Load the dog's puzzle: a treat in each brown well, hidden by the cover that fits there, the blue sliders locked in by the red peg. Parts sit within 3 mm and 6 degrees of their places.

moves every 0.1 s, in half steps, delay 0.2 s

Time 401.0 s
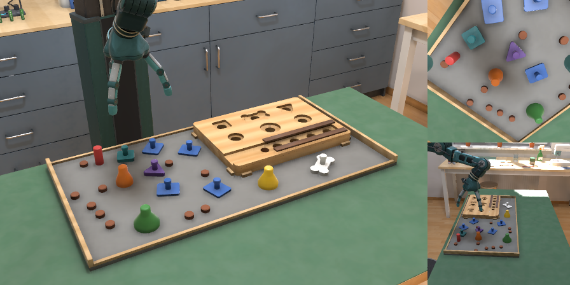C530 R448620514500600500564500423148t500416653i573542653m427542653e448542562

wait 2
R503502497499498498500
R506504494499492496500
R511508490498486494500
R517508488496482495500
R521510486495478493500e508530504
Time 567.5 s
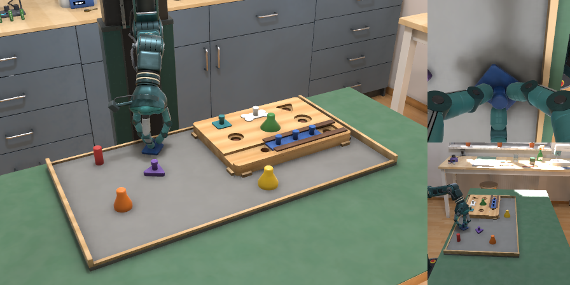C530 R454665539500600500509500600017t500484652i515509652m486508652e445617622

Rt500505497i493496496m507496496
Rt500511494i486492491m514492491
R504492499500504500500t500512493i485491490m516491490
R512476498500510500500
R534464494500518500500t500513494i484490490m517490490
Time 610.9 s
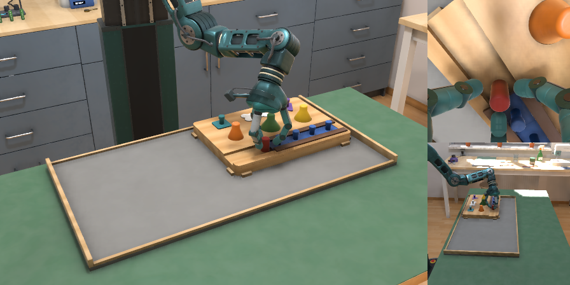C530 R528659527500600500558500582042t500470652i526515652m475514652e485604581

R500498500
R500482500
R499464496
R494448477
R490438455
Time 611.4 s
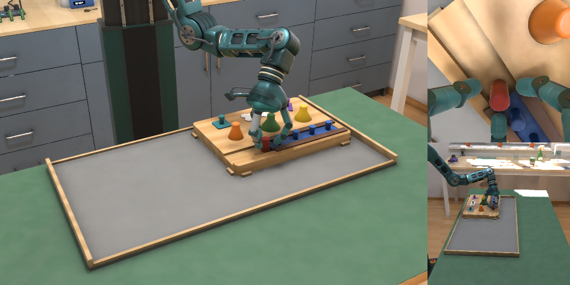C530 R528657527500600500558500582044t500470652i526515652m474515652e485604581

R486436431
R482440419
R480444414
R480446414
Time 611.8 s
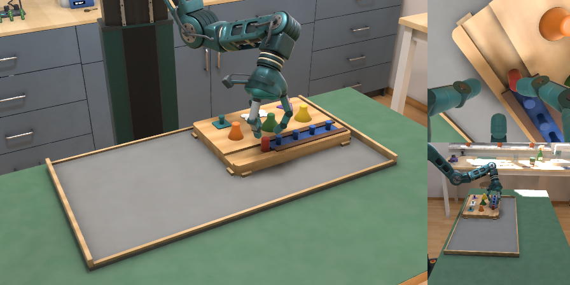C530 R526644517500600500558500582044t500470652i526515652m474515652e487599572

R482448419
R485454429
R489464446
R491476463
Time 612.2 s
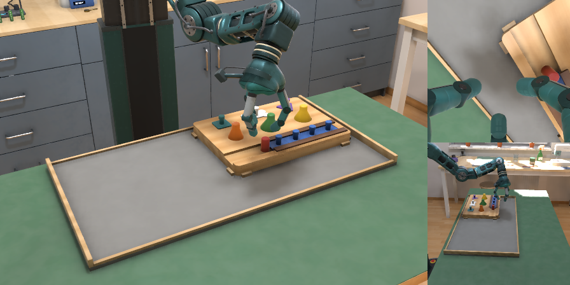C530 R522633500500600500558500582044t500470652i526515652m474515652e489590561

R496488482
hold
hold
hold
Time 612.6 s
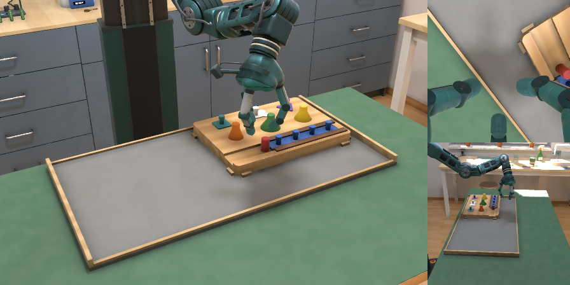C530 R520629493500600500558500582044t500470652i526515652m474515652e490586557

R500500500
hold
hold
hold
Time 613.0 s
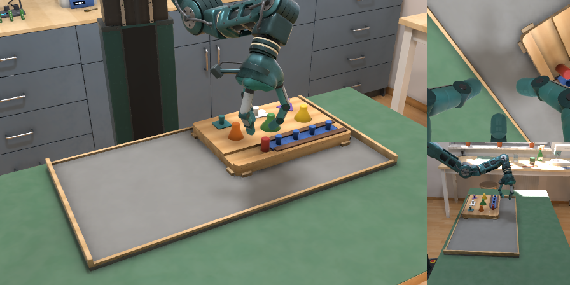C530 R520629493500600500558500582044t500470652i526515652m474515652e490586557

hold
hold
hold
hold
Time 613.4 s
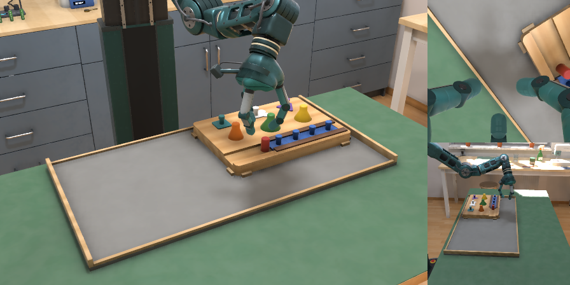C530 R520629493500600500558500582044t500470652i526515652m474515652e490586557

hold
hold
hold
hold
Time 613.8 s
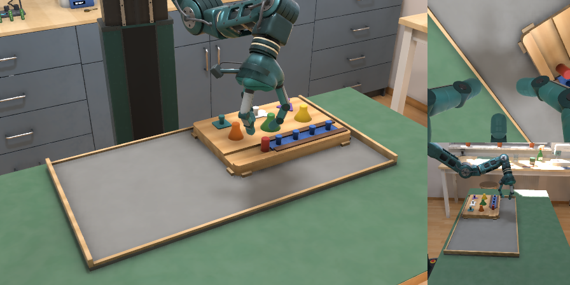C530 R520629493500600500558500582044t500470652i526515652m474515652e490586557

done
